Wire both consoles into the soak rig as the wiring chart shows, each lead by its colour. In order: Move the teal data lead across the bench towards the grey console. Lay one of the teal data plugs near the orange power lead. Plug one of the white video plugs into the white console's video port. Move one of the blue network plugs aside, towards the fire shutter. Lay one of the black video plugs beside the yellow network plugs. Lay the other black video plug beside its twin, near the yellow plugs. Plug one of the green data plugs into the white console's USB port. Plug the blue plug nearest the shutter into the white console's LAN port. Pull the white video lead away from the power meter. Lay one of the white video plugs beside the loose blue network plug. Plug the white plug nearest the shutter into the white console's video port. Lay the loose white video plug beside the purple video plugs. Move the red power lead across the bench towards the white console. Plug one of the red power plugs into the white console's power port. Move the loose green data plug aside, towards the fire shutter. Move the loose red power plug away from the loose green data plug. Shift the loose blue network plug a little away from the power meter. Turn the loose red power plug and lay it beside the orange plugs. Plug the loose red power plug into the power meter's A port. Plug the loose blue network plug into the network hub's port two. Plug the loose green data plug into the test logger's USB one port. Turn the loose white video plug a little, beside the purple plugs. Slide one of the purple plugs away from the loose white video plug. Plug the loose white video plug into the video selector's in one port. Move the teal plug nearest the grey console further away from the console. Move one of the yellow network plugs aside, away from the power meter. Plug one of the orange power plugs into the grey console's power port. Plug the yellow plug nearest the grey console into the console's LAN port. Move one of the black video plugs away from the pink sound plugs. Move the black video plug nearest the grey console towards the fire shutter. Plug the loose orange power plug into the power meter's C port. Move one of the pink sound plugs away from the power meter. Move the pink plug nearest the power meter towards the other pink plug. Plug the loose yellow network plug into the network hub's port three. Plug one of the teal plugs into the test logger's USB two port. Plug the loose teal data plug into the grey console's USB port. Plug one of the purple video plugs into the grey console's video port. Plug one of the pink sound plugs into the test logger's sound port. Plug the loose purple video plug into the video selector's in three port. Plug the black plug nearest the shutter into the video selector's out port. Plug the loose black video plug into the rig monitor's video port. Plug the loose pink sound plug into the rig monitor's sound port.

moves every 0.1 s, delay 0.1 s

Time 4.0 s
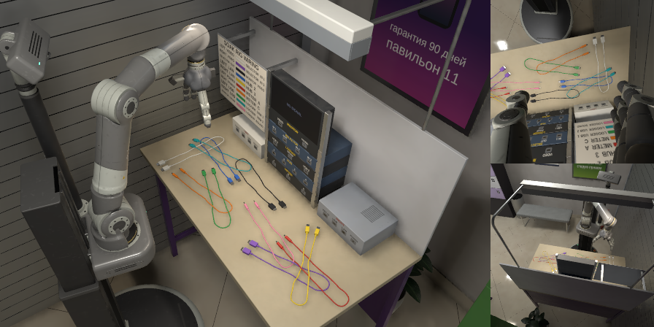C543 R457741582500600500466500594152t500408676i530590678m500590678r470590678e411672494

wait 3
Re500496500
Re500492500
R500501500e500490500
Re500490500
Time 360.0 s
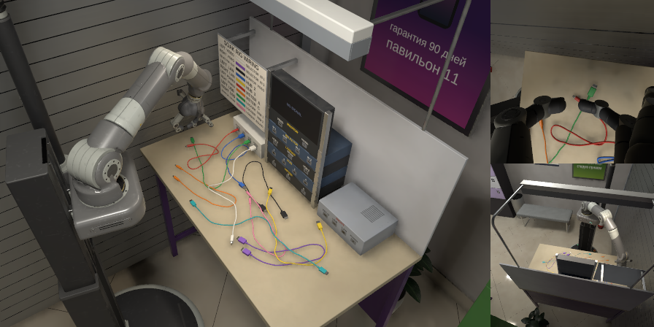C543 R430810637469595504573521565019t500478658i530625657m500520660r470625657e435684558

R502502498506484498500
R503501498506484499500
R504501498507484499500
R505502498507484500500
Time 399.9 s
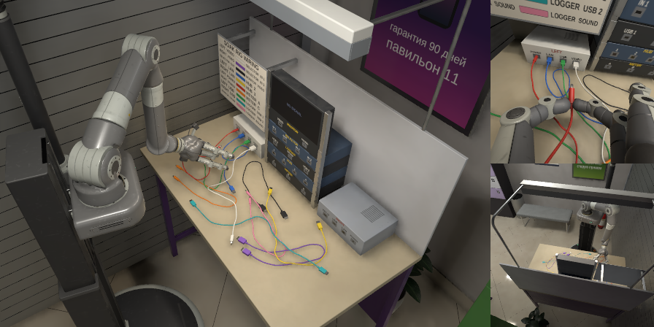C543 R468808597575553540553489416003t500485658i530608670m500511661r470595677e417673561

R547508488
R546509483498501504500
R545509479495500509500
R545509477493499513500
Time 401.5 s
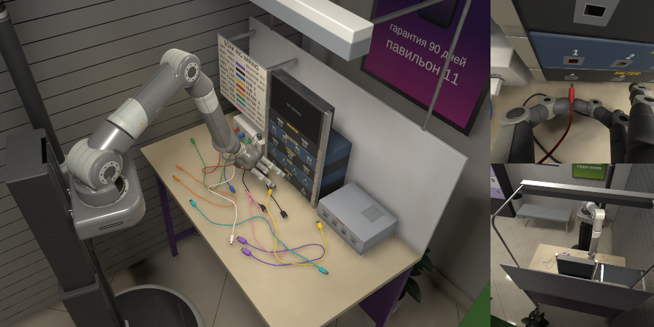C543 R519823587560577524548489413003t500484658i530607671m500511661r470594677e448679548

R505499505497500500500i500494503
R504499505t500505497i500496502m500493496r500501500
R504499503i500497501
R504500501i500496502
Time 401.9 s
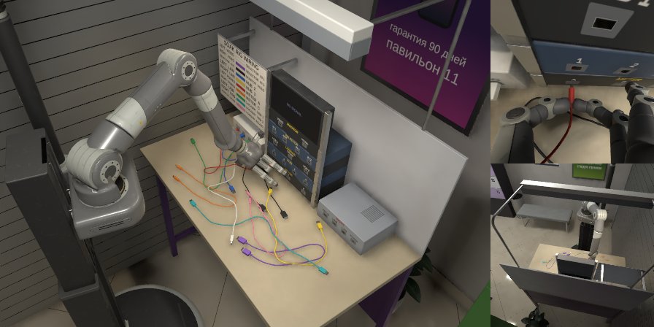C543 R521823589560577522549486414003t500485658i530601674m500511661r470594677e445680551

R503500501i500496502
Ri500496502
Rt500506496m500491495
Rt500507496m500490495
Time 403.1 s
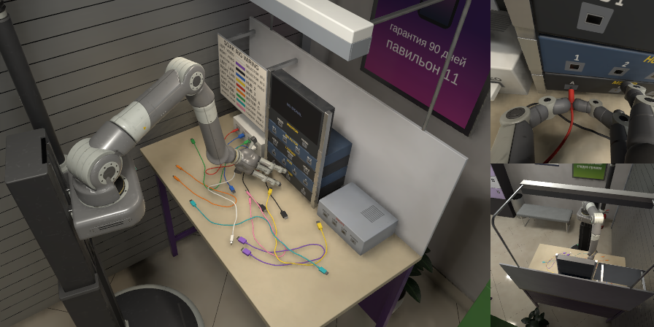C543 R522823589575557534550486415003t500485658i530594676m500511661r470595677e451687549

R501502500509496486500
R501501501507497489500
R502500501504499495500
R504499502
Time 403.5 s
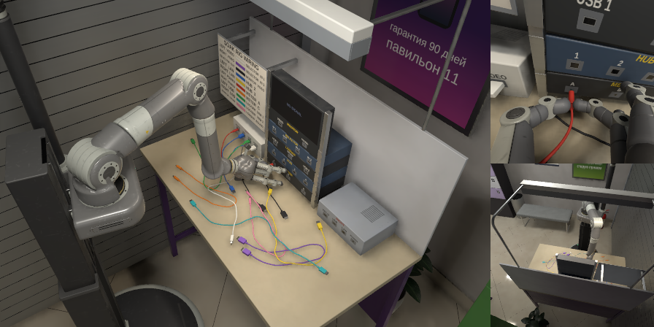C543 R522823589581540543552487416003t500485658i530594676m500511661r470595677e453698550

R505500503
hold
hold
hold
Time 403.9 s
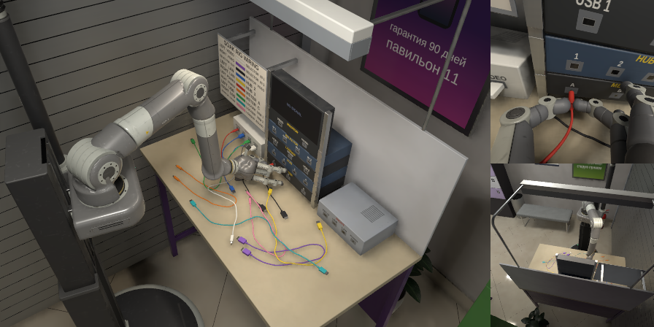C543 R523823589581539544552487415003t500485658i530594676m500511661r470595677e453699550

Rt500505497m500492496
R502500501t500500499m500499500
R501500501t500498500m500501500
R500501500t500497500m500503500
R499504498501501502500t500496500m500505500
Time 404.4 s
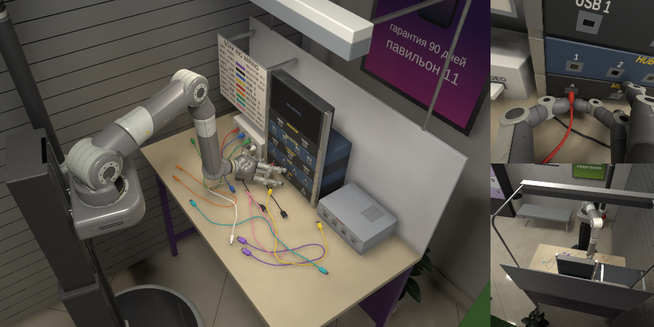C543 R523823589581539544552487415004t500484657i530594676m500511661r470595677e453699550

R499507496503502504500t500496500i500502499m500505500r500502499
Rt500499500i500514493r500515492
R500502499i500520489r500517491
Ri500518490r500516490
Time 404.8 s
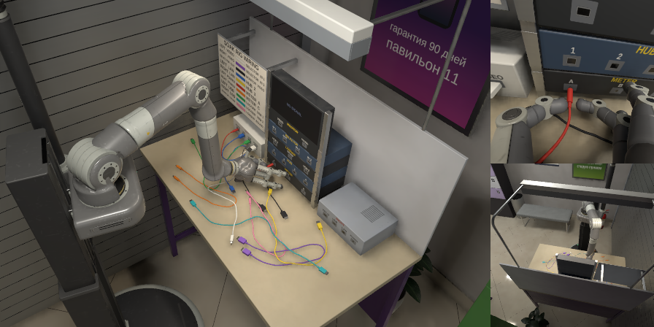C543 R523825588581540543551491414013t500480657i530602672m500517661r470603673e454699549

Rr500509493
Rt500505500i500512490m500495499r500514489
R499502500m500494499
R499503501500501500500t500499500i500507494
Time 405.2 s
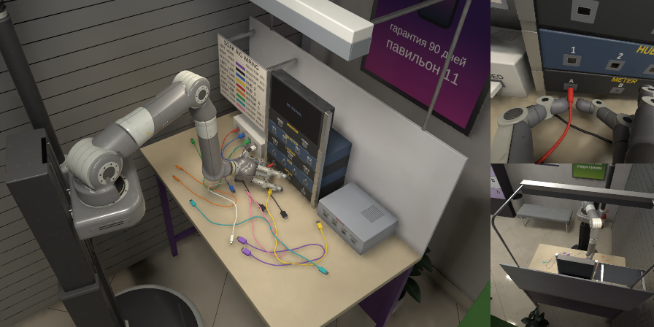C543 R523825588581540543551491414009t500483658i530620661m500515660r470621660e454700549

Rt500498500m500495500
Rt500499500m500499500
Rt500504498i500498502m500496497r500499501
R500499501t500507497i500494505m500491494r500495504
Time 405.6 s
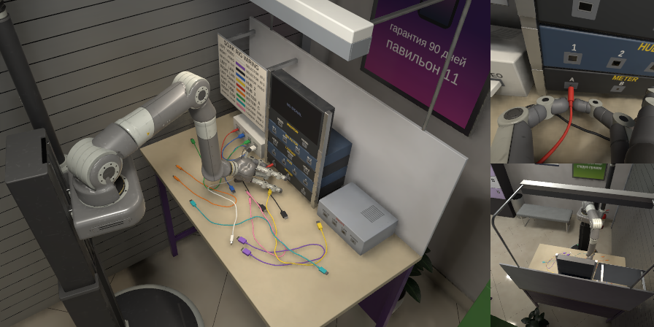C543 R522826588581540543550491414005t500482658i530625657m500511660r470624657e454700550

R501497500t500508496i500491508m500489493r500491508
R501496500
R502497500t500509496i500492506m500488493r500492506
R503499501i500492506r500492506
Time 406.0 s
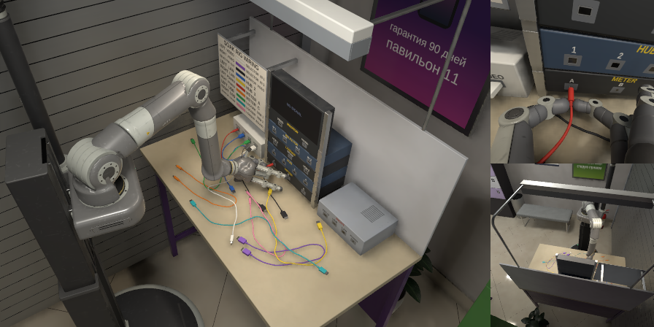C543 R522825588581541543550491414004t500483657i530617664m500510659r470616664e454700550

R504499502i500492506r500492505
R506499503i500493505r500494504
R507499503i500497502
R508499504r500495503
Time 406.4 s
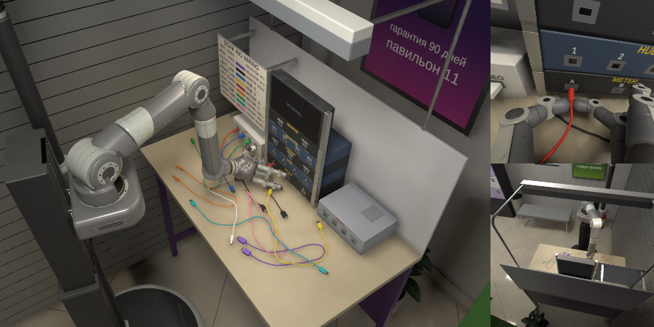C543 R523825589581541543550491414004t500484657i530608671m500511659r470607671e454699549

R509499504
R509499505
hold
R507499503r500498501
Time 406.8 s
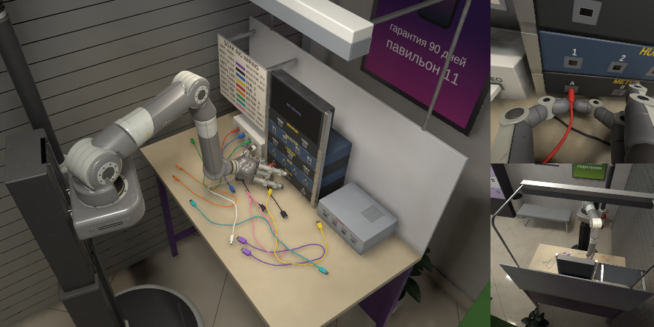C543 R524825590581541543550491414004t500484657i530605672m500511659r470603673e454700549

hold
hold
hold
R504500501t500504498i500501499m500493497
R502500500t500500501i500501500m500499500
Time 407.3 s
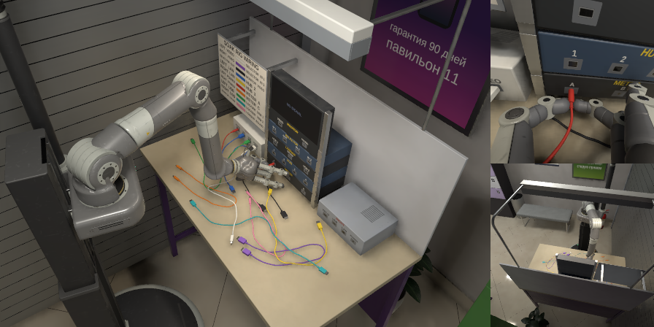C543 R524825590581541543550491414004t500484657i530605672m500511659r470601674e454700549

R500500499t500498500i500501500m500501500
R499500499t500497500m500503500
R497497497t500496500m500504500
R493493495t500494500i500505496m500507500r500507496
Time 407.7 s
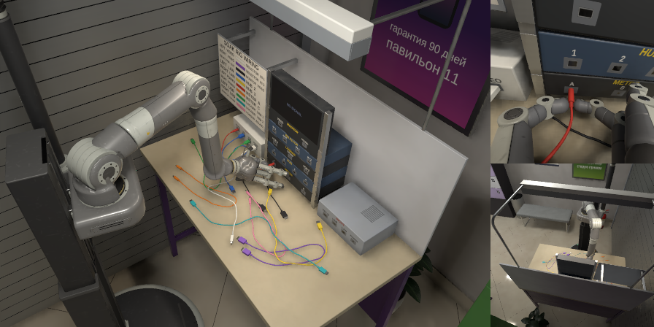C543 R524825589581540543550491414008t500482657i530605672m500513659r470601674e454700549

R488487492t500497500i500512492r500514491
R483482490500501501500i500510493m500505501r500514491
R476481486500506501500i500516488r500512491
R470482483499511501500i500511491r500509492e482479508
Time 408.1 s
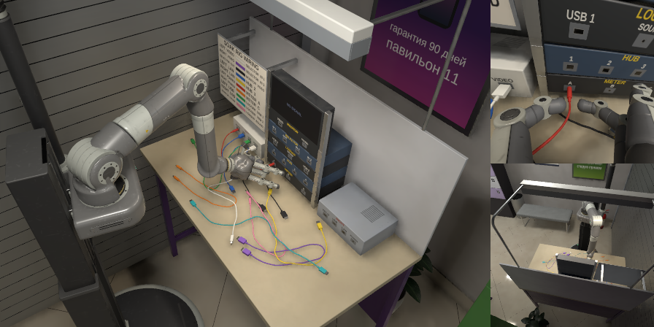C543 R518818585581541541548492413018t500478657i530612668m500519660r470615665e453693549

R468487483498515502500i500506495r500505496e477481511
R469492483498517503500i500505496r500509492e477485511
R467496481498518503500e478489511
R465498480498518503500r500505496
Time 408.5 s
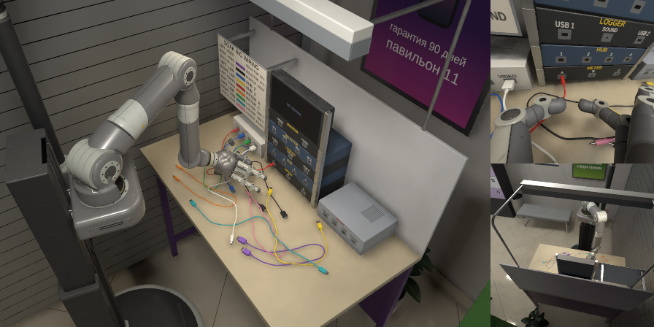C543 R504813577587545522529491405019t500478657i530619662m500520660r470621660e445684552

R465499481499518503500i500505496r500503497
R466500482499519503500r500501499
R469501483499519503500
R473500485499518503500
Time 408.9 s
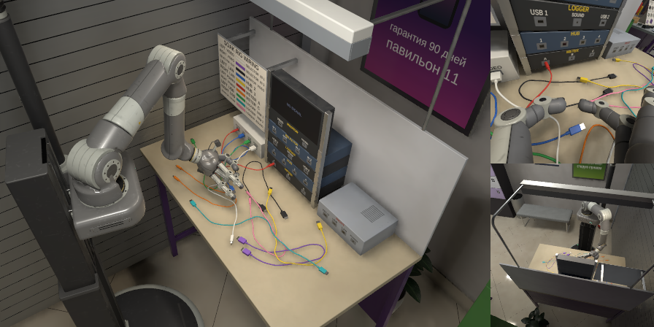C543 R489813568587550498503491400019t500478657i530624658m500520660r470625657e436681557

R476500488499518504500
R480500490499519504500e499499500
R484500492500519504500e503501499
R487501493500518504500e503501499
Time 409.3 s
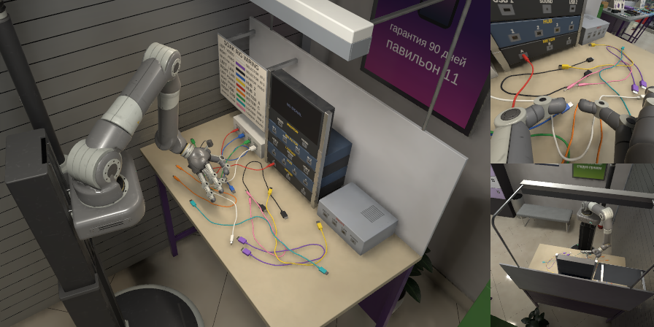C543 R479813562580554475477490403019t500478657i530625657m500520660r470625657e433680558

R490501496500518504500e505501498
R493500497500518503500e507504498
R496500499501518503500
R499500501502518504500
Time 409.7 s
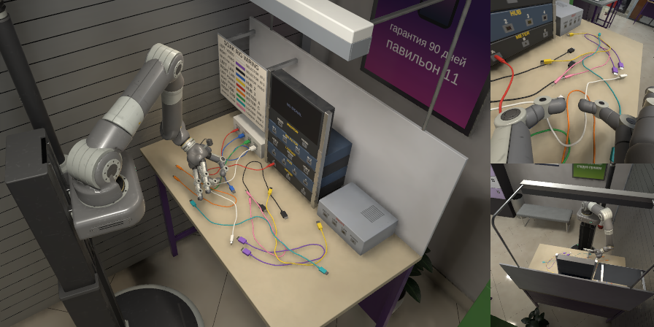C543 R474813560568558455452488413019t500478657i530625657m500520660r470625657e435680557

R501500502502518504500
R503500503501518503500
R506500505501517503500
R509500507502517503500
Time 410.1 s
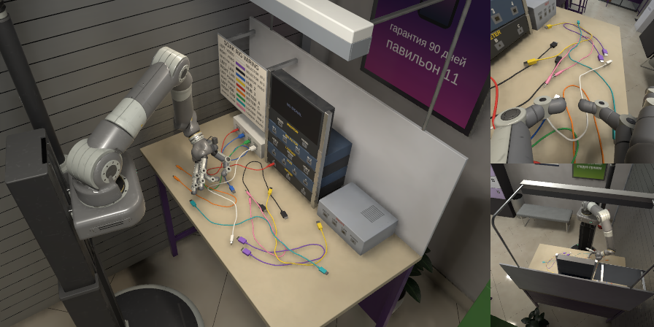C543 R474813561550562440431487429019t500478657i530625657m500520660r470624657e439682555

R510501507503517503500
R512501507503517502500
R512503508503517502500e520518492
R511507507503517502500e525524489
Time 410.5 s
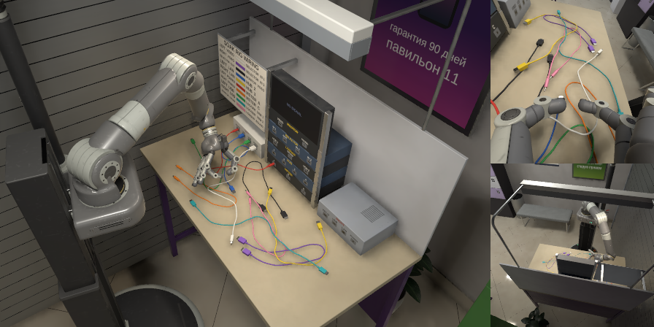C543 R479813564531567432415487449019t500478657i530625657m500520660r470624657e445687554

R511514506502515502500e522529490
R509521505502512501500e519534492
R505525504501507500500e513533494
R503523502e509527494
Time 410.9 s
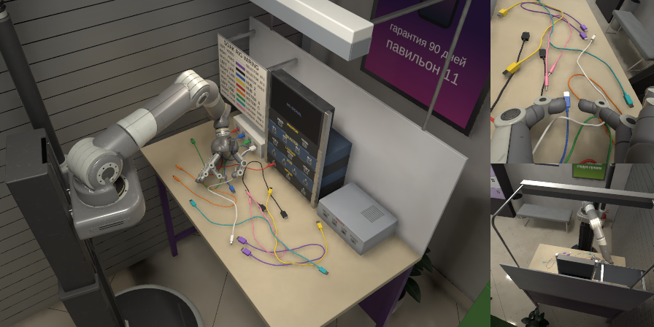C543 R482821567514569429406486468019t500478657i530625657m500520660r470624657e454700549

R501514501
hold
hold
hold
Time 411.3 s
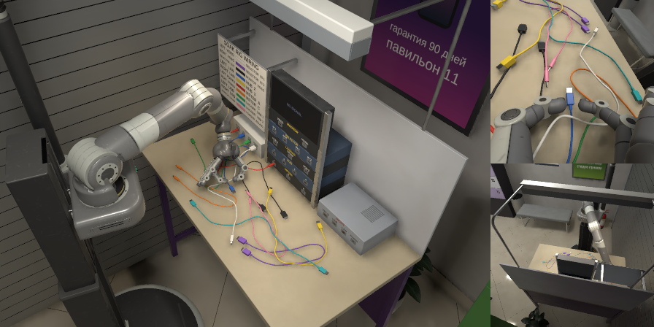C543 R483826567514569429406486468019t500478657i530625657m500520660r470624657e457708548

R500506497501500500500e506504495
R501511496e510512492
R501513497
R500512500
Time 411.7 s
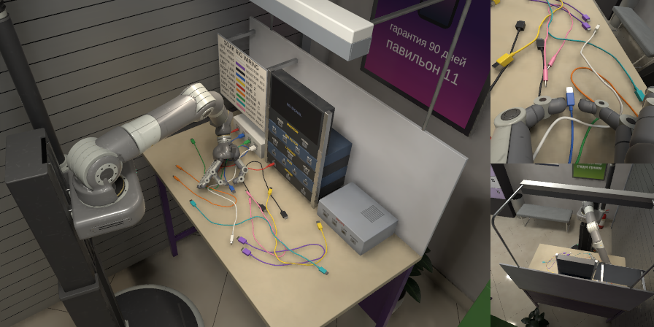C543 R483829566514570430406486468019t500478657i530625657m500520660r470624657e459710546

R499508501
R499505500
R500503500
Rt500499501
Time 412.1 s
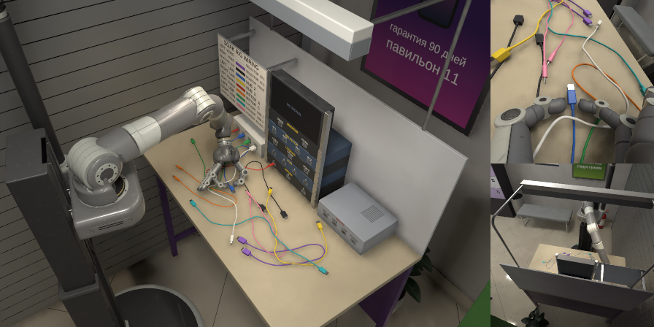C543 R483832567514570430406487468018t500478657i530625657m500520660r470624657e458714547

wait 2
Rt500504501m500495500
R499501500
Rm500495500
Rt500503501m500495500
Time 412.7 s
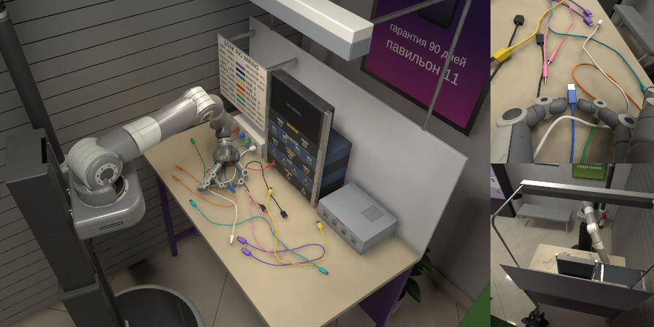C543 R483832567514570430406487468012t500481657i530625657m500517660r470624657e458714547

Rt500499500m500498499
Rt500500499i500496503m500496497r500496503
Rt500501499i500493506m500496497r500493506
Rt500503499i500493506m500495498r500493506
Ri500492506r500492506
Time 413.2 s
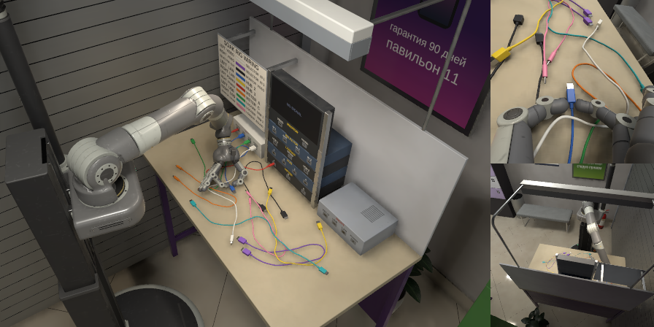C543 R483832567514570430406487468009t500482657i530621660m500514659r470622659e458714547

Ri500492506r500492506
Ri500492506m500496498r500492506
Rt500504498i500492505m500493496r500492506
R500499499t500505498i500495503m500492496
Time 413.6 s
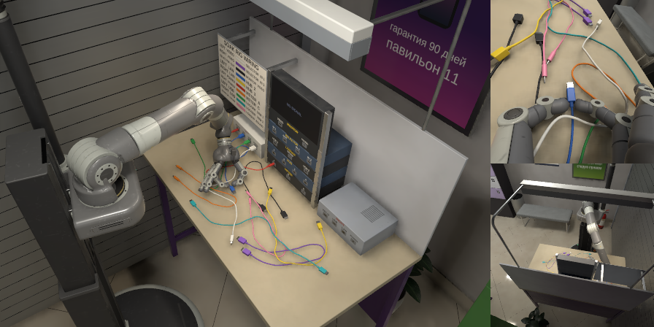C543 R483832567514570430406486468008t500482657i530612667m500514660r470619662e458714547

R500497500i500497502m500491496r500492506
R501495500t500506497i500496502r500492506
R501492500498499498500t500507497m500490495r500492505
R501486500495499497500t500508496i500496502m500489494r500492505e495501506
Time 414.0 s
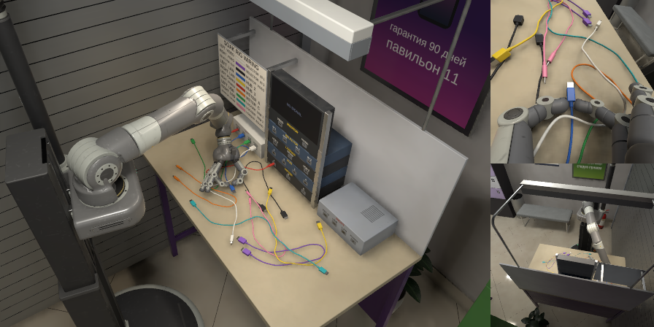C543 R483830567514570430406486468008t500482658i530606671m500513660r470613666e459713547

R501484501491497496500t500506497i500494503m500492496r500492505
R501487501488494494500t500505498i500494503m500493497r500492505e486515512
R501490501486492493500t500506497i500495502m500492496r500493504
R502493501485490492500i500496502m500490495
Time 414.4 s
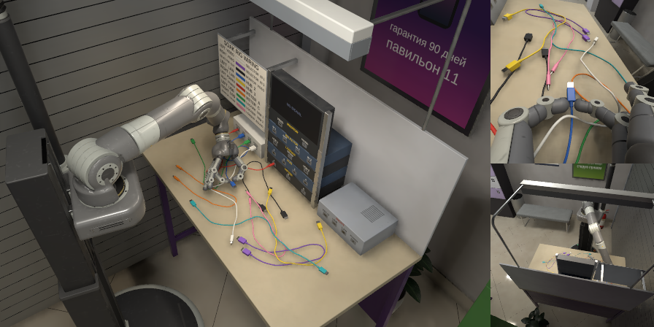C543 R483824567521560423407488465008t500482658i530599675m500513660r470603673e455715550

R502493501486489491500t500507496m500489494
R502493501488488491500t500508496m500488494r500498501
R504492500490487492500t500507497m500490495r500498501
R506492500491486492500t500506497i500499500m500491495r500498501
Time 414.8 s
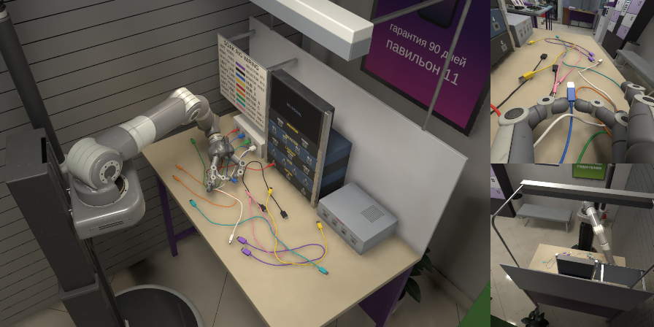C543 R485820567540540418412490453007t500482658i530595676m500513660r470599675e445722557

R508492500493485492500m500491496
R508493500495483493500t500505497m500493496r500498500e498492502
R509492501497483495500t500504498i500501499m500494497r500499500e500488502
R511493500498483495500i500502499r500499500e502487500
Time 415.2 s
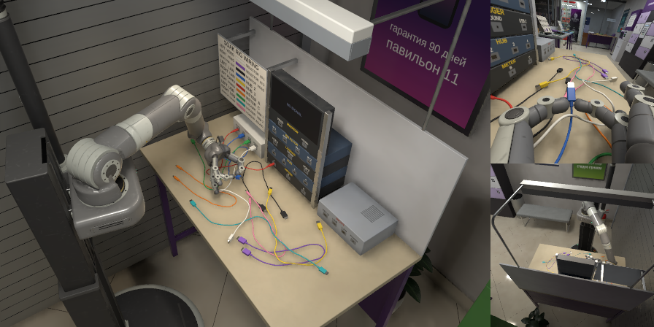C543 R489817568562525426425494434007t500483658i530594676m500513660r470597676e441720559

R512493500499482496500r500501500e499483502
R512494500500482497500m500493497e501479500
R512493499501482498500t500505497m500492496r500499500
R512494498501482499500i500499501m500493496
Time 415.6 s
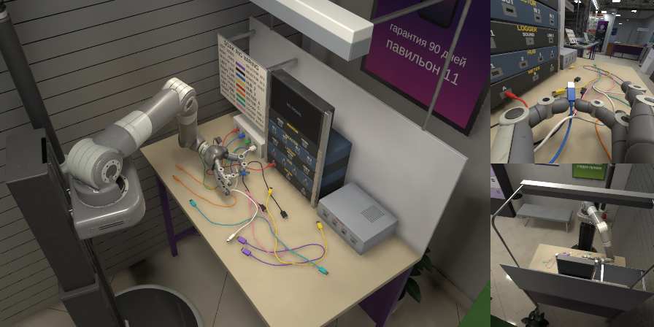C543 R494813568581520445445497417007t500483659i530596676m500513660r470597675e441713560

R511494498501482498500t500504498i500501500m500494497r500499500
R509494498500483496500r500501500
R508495498500483493500t500505497m500493496e498497501
R508496498500484491500i500499500m500492496e496506503
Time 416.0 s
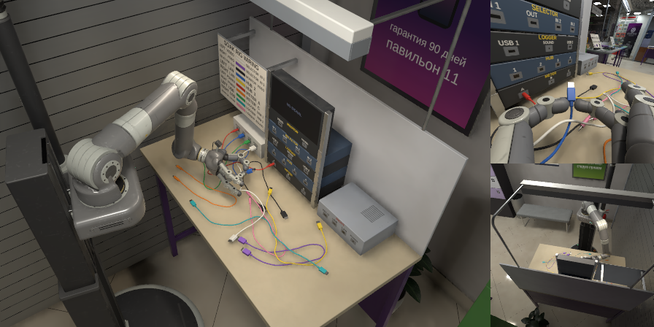C543 R500811568594517470469499405007t500482659i530596676m500513660r470596676e443706558

R508497497499485491500m500493496r500499500
R508495497500484491500m500492496
R514487492500487492500m500494497
R523475485500494496500m500493496
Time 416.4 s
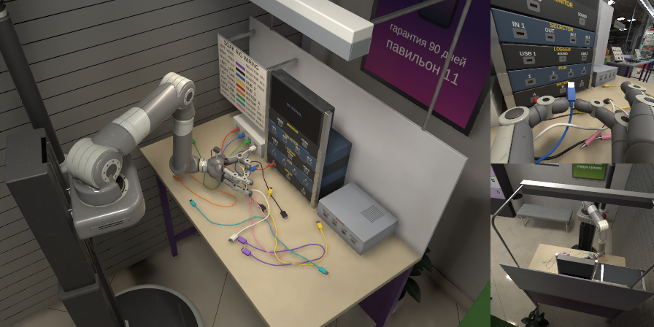C543 R503809568600504494494501400007t500482659i530595676m500513660r470596676e440708560

R532470483m500494497r500499500e520472485
R537474487t500504498i500501500r500501500e523476482
R536483494e521485483
R531490500i500501499
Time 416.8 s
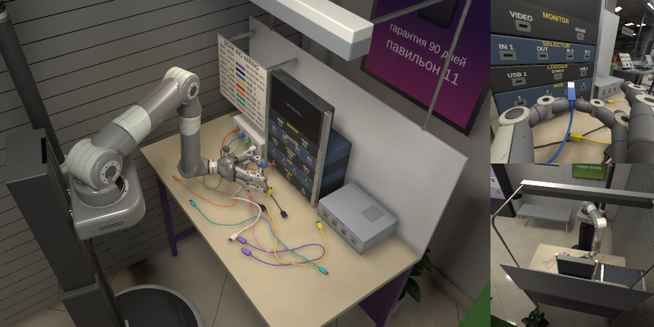C543 R516798562600500499499502400007t500483659i530596676m500513660r470595676e447699555

R521497503499498503500t500505497m500493496
R509503505497495508500i500499500m500492496r500499500
R502507505495493513500t500506496m500491495
R500507506495492515500t500507496i500499501m500490494r500499500
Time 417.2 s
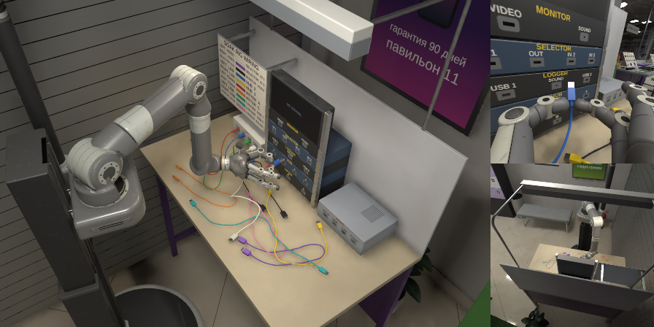C543 R526796563600505502502500400007t500482659i530596675m500513660r470596676e453694549

R501507506495491515500t500508496m500489494
R501508506495491514500m500487493r500499501
R501508506494492514500
R501507507494492515500t500508495
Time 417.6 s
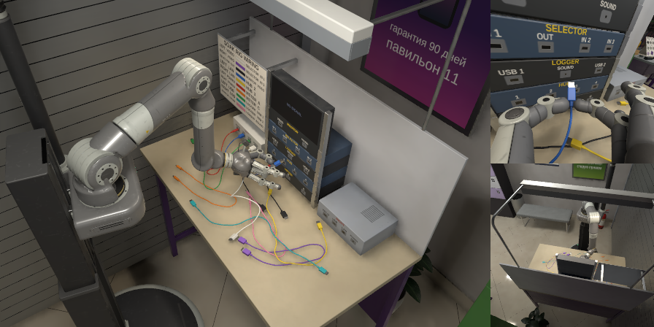C543 R526800566595527513515494401007t500483659i530595676m500513660r470595676e457684542

R501507506495492515500i500499500
R501508506495491515500
R502508506495491515500
R502507506495492515500
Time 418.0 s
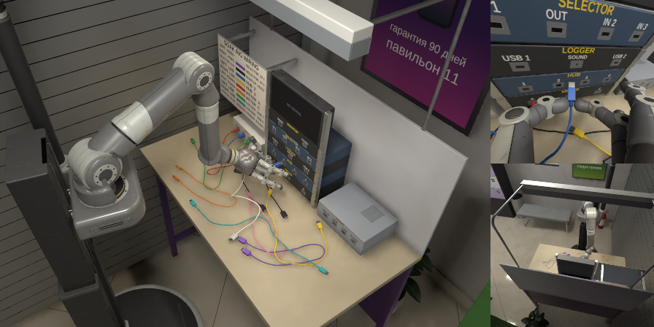C543 R527804569585548521529490405007t500483659i530594676m500513660r470595677e460675534

R501506506495493513500
R501504505496494510500
R501504503497496509500
R502504503498496508500
